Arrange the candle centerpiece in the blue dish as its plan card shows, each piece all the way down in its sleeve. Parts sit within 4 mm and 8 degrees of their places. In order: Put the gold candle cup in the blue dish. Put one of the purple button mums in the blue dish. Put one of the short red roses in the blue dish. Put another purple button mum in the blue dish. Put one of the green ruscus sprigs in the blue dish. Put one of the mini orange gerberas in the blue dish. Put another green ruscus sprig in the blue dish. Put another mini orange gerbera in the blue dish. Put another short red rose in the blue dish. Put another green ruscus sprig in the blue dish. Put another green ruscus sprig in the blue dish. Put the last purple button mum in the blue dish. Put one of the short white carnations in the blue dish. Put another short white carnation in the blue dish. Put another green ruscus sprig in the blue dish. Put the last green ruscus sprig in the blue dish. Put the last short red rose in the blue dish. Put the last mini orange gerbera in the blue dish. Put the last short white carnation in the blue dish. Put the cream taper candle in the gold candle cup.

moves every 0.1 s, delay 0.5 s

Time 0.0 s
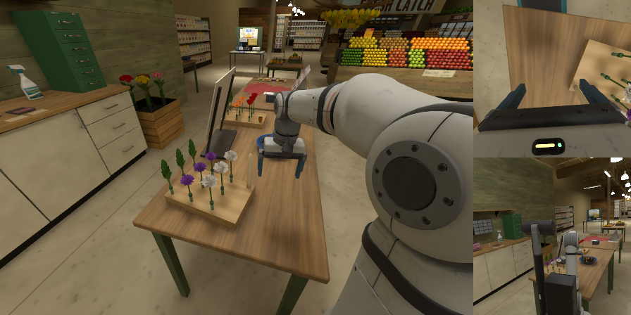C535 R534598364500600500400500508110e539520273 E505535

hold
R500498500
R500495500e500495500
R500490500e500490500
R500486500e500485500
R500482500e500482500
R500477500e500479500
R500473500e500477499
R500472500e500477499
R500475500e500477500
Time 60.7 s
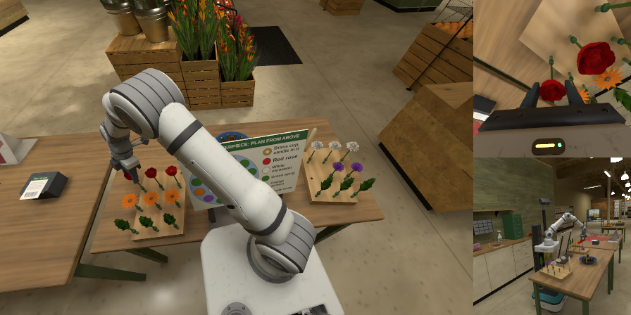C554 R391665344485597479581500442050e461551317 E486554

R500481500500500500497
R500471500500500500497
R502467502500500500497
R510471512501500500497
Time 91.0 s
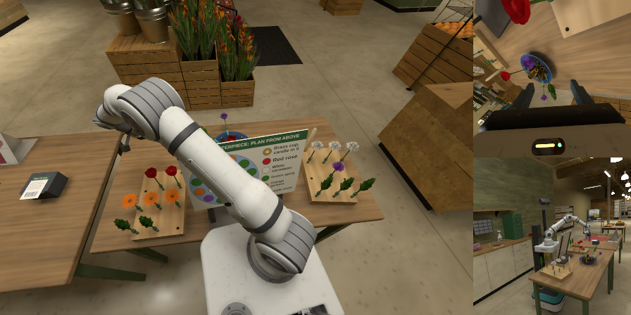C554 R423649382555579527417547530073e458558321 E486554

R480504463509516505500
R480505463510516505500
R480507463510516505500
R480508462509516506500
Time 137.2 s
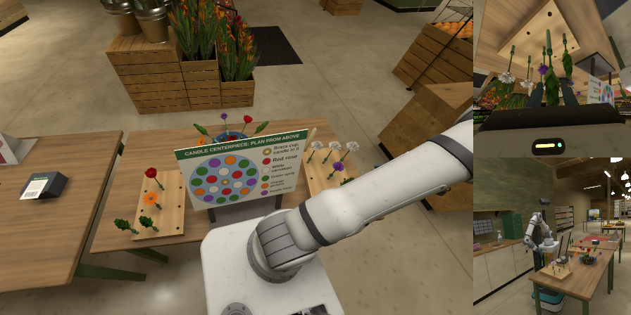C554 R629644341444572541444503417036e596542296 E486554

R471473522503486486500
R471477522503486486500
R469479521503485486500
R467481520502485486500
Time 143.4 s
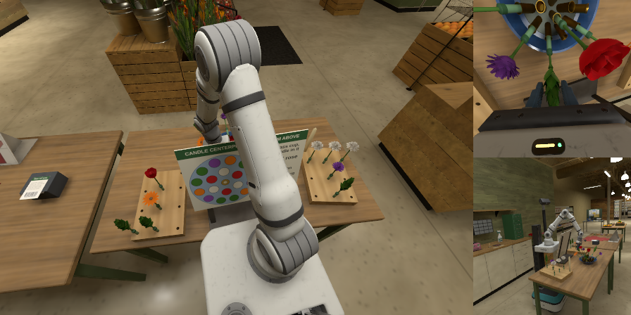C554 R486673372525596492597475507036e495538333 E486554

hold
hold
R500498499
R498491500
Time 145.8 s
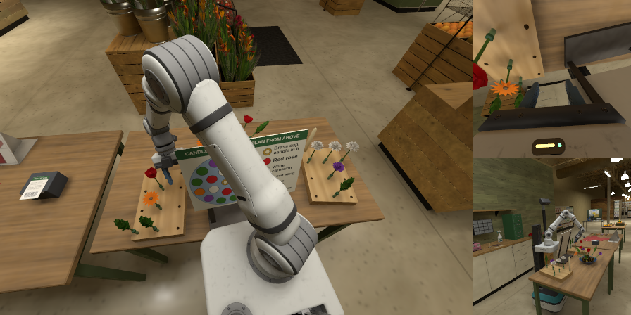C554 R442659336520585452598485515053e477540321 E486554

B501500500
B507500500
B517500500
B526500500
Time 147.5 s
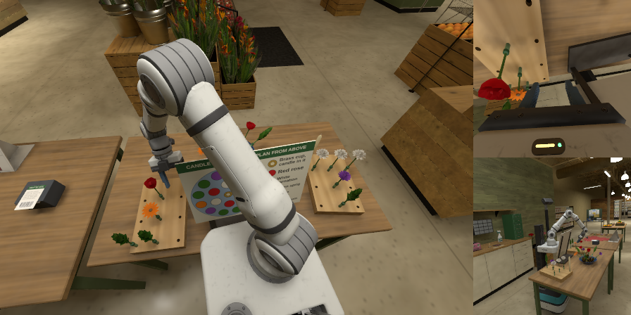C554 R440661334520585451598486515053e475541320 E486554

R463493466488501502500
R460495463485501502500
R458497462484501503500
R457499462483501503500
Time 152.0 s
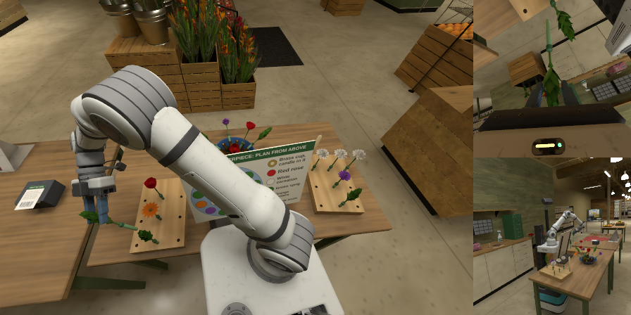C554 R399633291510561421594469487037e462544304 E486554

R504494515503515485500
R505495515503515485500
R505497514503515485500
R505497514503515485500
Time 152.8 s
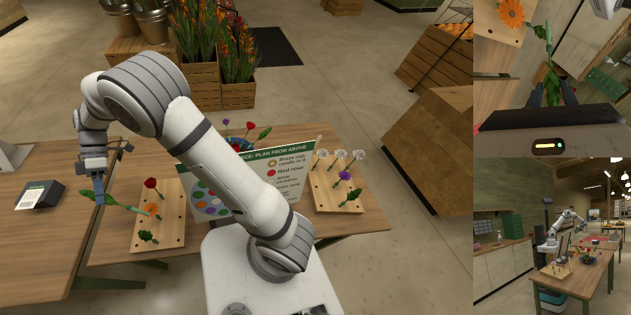C554 R401626303505565424561438450037e467540307 E486554

R509500512502516486500
R510500512502516486500
R510501512502516486500
R511502512502516486500
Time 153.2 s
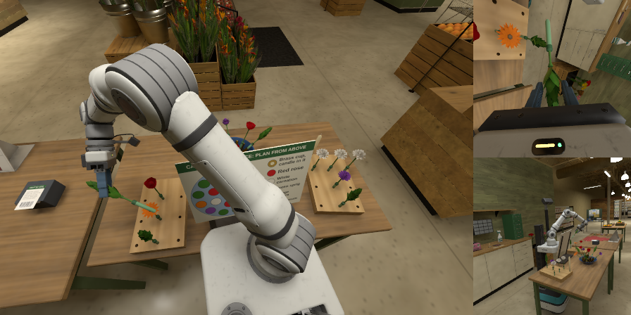C554 R403625308502568426535431437037e470539309 E486554

R512502511502516486500
R512502511502516486500
R511502510501516487500
R511502510501516487500
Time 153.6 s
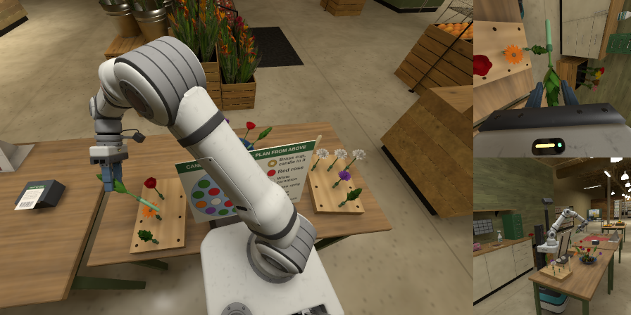C554 R407625313499570428507429430037e473537310 E486554

R512502510501516487500
R512502510501516487500
R513503509501517487500
R512503510501517487500
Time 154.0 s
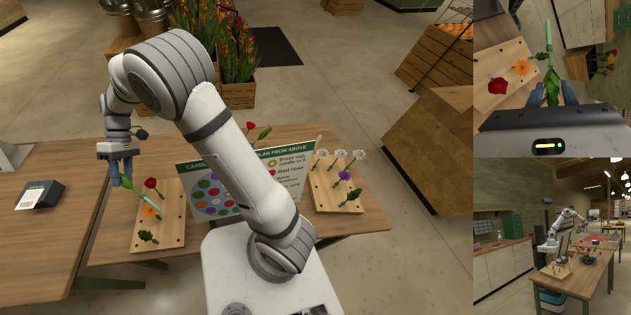C554 R412626318497572431477432430037e477535311 E486554

R512503509501517487500
R512503509501517487500
R513503509500517488500
R513503508500517488500
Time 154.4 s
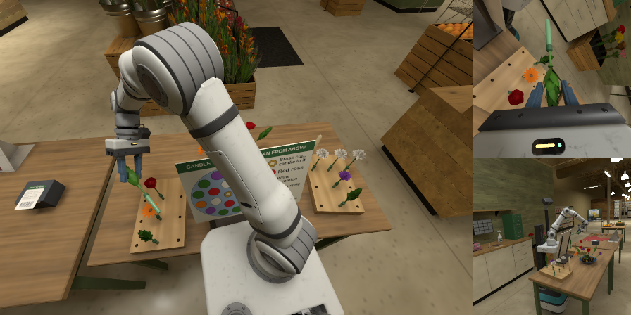C554 R416627322495573432450439438037e480534312 E486554

R513503509500517488500
R513503508500517488500
R513503508500518488500
R514503508500518488500
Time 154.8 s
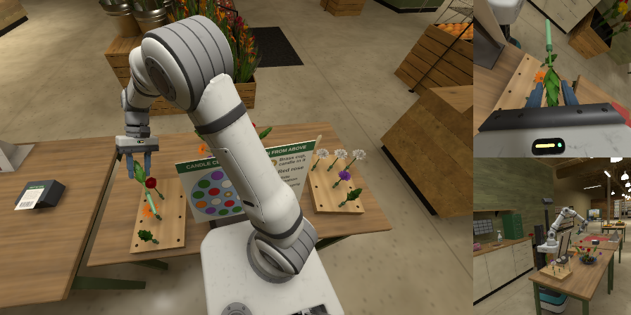C554 R421629325492576435427451452037e483532313 E486554

R514503507500518488500
R513503507500517488500
R513503507499518489500
R512502507499517490500
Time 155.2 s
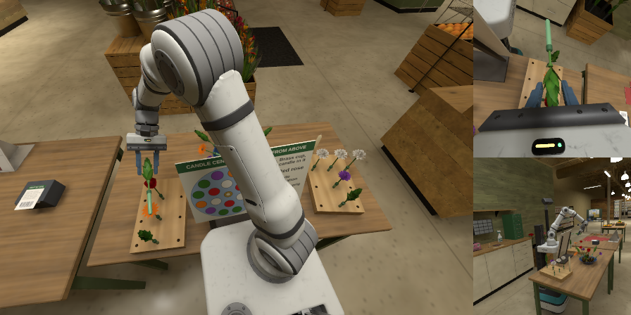C554 R427630329489577437411465472037e487530313 E486554

R509502505499511493500
R504501502500504497500
hold
hold
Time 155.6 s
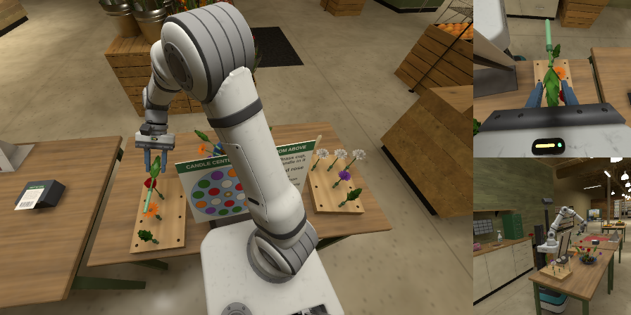C554 R432631332487579440402481496037e490529313 E486554

hold
R505501502500507496500
R510502505499514492500
R514502507498518489500
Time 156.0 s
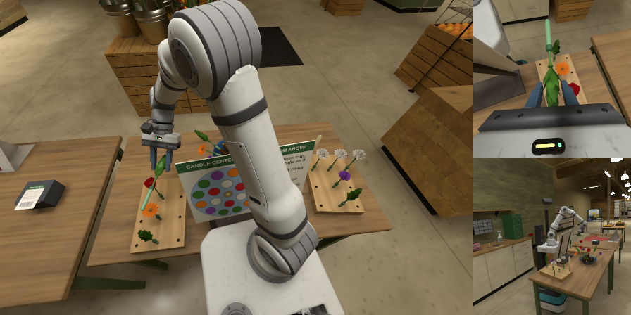C554 R435632334485579441401488510037e493528314 E486554

R515502507498519489500
R514503507499519489500
R514503506499518490500
R514503506498518490500
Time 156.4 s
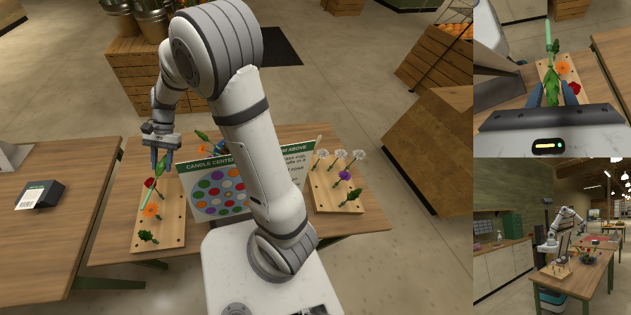C554 R435632334485580442401490512037e493527313 E486554

R514503506498519490500
R515502505498519490500
R515501505498518490500
R515502505498518490500
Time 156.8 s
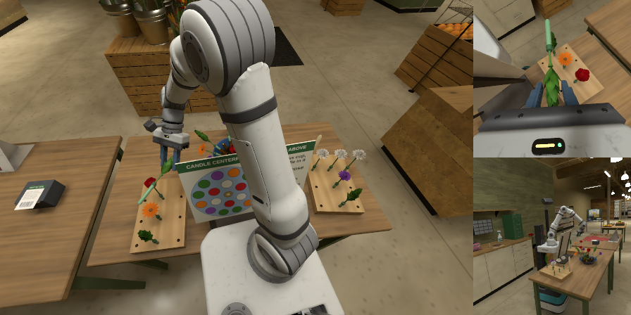C554 R442633337481581445409507540037e496526313 E486554

R514503505497519491500
R515502504497519491500
R515501505497519491500
R515501505497519491500
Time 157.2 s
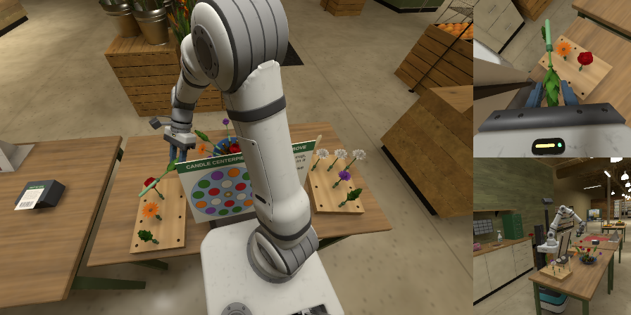C554 R447634339478582447424520562037e500525313 E486554

R515502504497519491500
R515502504497519491500
R515502503497519492500
R515501503497519492500
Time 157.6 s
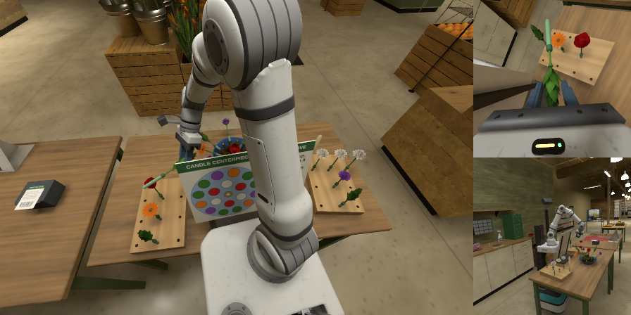C554 R453635341476583450446531578037e503523312 E486554

R516501503496519492500
R515501503496519492500
R515502503496519492500
R515502502496519493500
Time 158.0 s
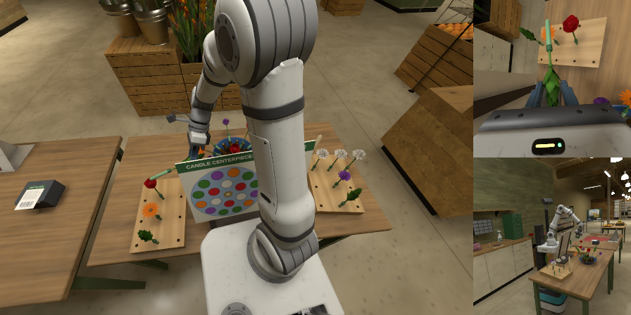C554 R459636343473584453473540588037e507522311 E486554

R516501502496520493500
R516501502495520493500
R515501502495519493500
R515502502495519493500
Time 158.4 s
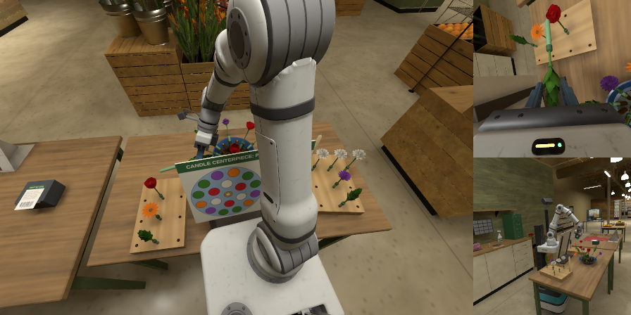C554 R465637344470585457501546589037e511521310 E486554

R515502502495519493500
R515502502495519494500
R515501502495519494500
R516502501495520494500
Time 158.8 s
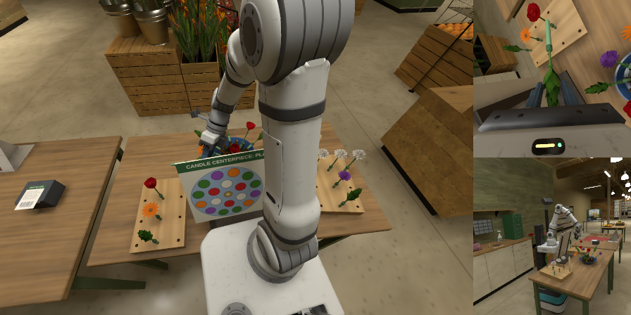C554 R472637345467585460530550581037e514520309 E486554

R516502501495520494500
R517503501494520494500
R517503502494519494500
R519503502494519495500
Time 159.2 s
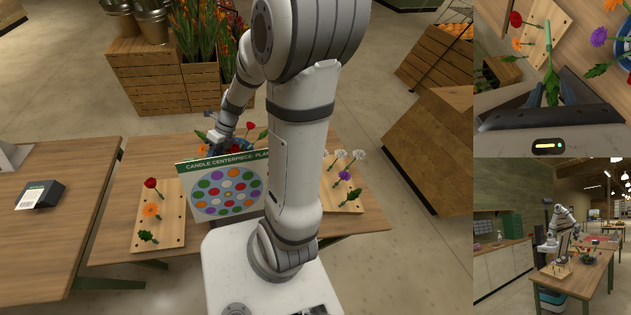C554 R477638346464586463551551569037e517519308 E486554

R520504501494519495500
R521505501494520495500
R522507502493520495500
R524509503493519496500
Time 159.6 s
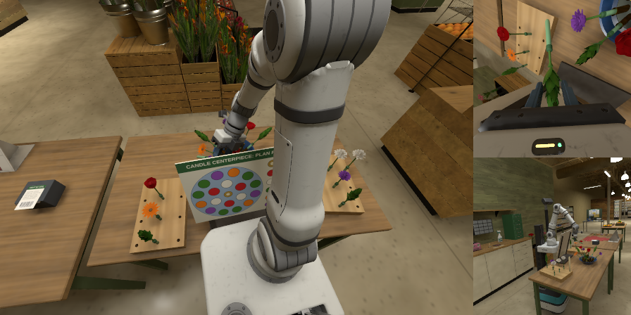C554 R484639346461586467574551544037e520518306 E486554

R526513504493519496500
R529522506494519496500
R530531507494518496500
R526541509495513497500
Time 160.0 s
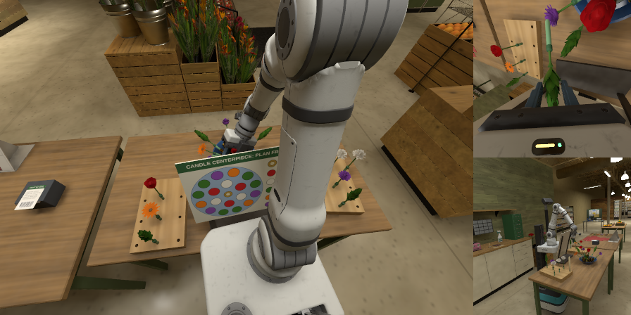C554 R492641347458586471586548518037e523518306 E486554

R518544512497507498500
R508537513
R502524511
R499512507
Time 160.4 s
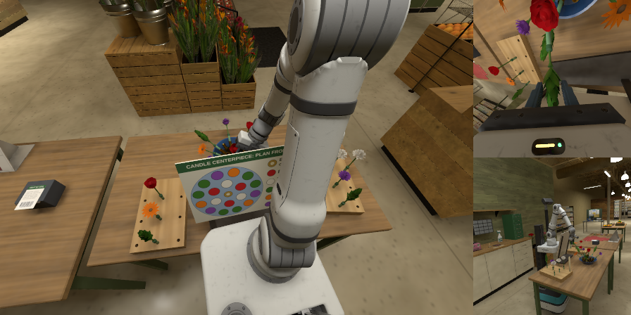C554 R503648349455586474589544490037e528519311 E486554

R499505504
hold
hold
hold
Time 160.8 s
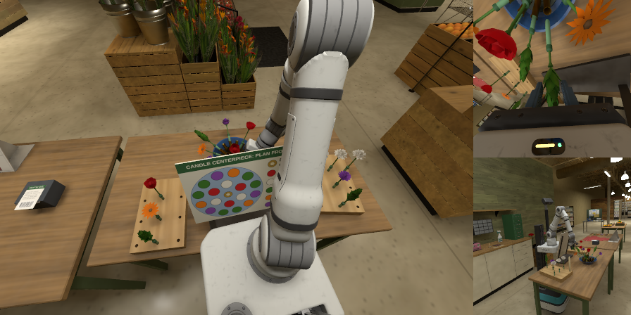C554 R509663353454585475589541480037e532528327 E486554

R499502502
R498504506
R497507508
R497509509
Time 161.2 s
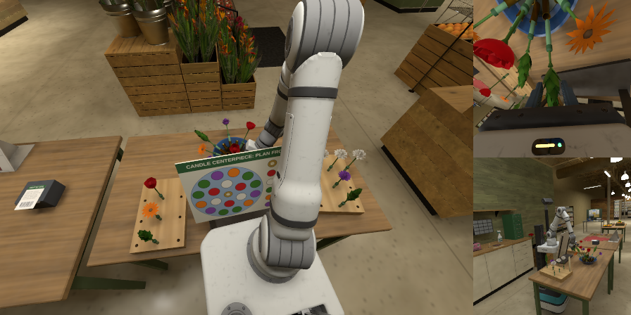C554 R509665355455586475589541480037e532530331 E486554

R496513511
R496516514
R496515513500501500500
R497511510
R498505505
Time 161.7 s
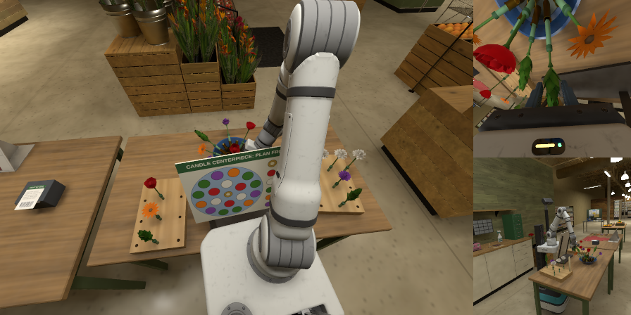C554 R508667357455586475589541480037e532532333 E486554

R500502502
hold
hold
hold
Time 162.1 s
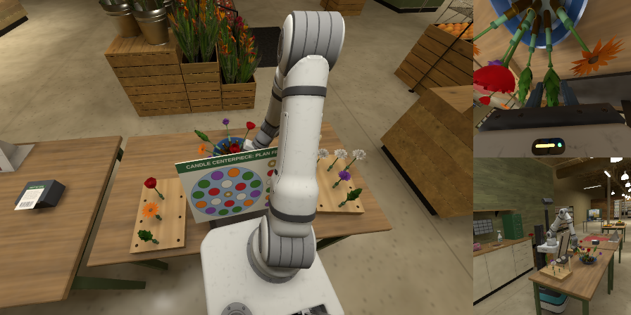C554 R507673361455586475589541480037e531537339 E486554

R499501502501500500512
hold
hold
hold
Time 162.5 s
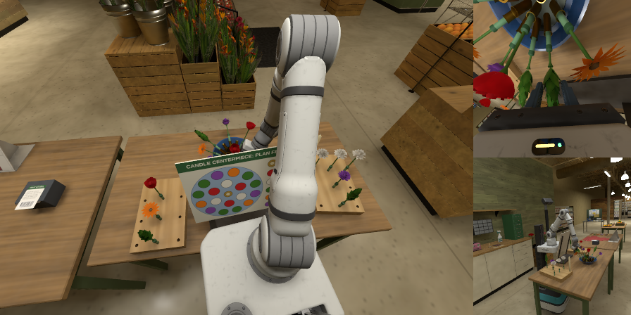C554 R506674362455586475589541480037e531538341 E486554

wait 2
R502495501500500500500
R506488503
R512479506
R517471508
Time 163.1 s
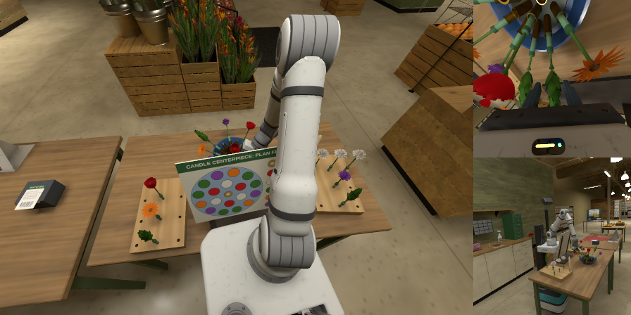C554 R506674363455586475589541480045e531538341 E486554

R525471507500499500512
R536478502501498499500
R547486497501496497500
R554491494503494495500
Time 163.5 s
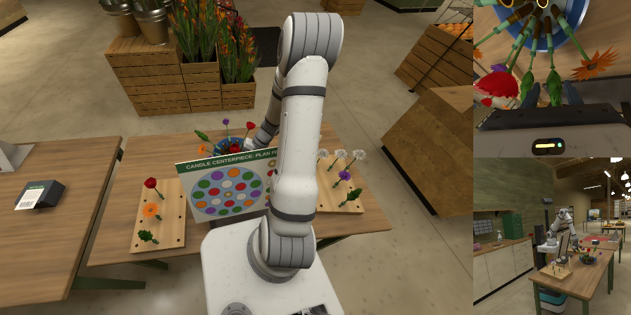C554 R508671364455586475589541480049e531537340 E486554

R557494493504491493500
R559496492504489491500
R560497492504487490500
R561498491504487490500
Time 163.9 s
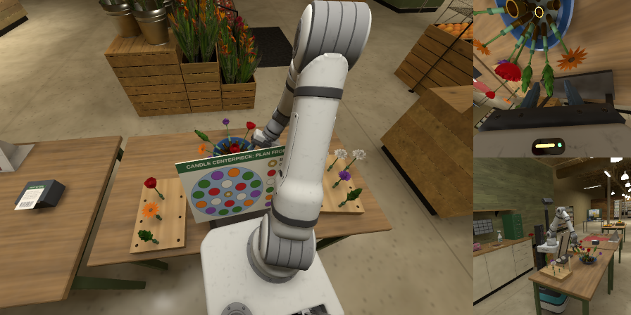C554 R519661365456586476589541482054e536532332 E486554

R561499491504486490500
R561499491503486489500
R560499491502486489500
R560498491502487490500
